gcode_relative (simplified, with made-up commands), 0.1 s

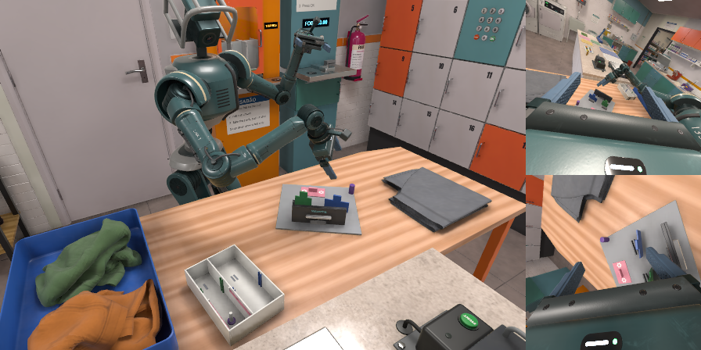R 569 -170 1044, 37 39 -84, 1 -91 -42, 110. L 412 237 1337, 41 -91 -7, -89 -41 21, 110. Base. Camera 634 -1120 1536, -28 82 -50, 95 31 -2

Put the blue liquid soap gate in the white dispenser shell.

T1 G91 G1 X2.7 Y0.5 Z-9.0 A-3.3 B0.5 C-0.3 S110.0
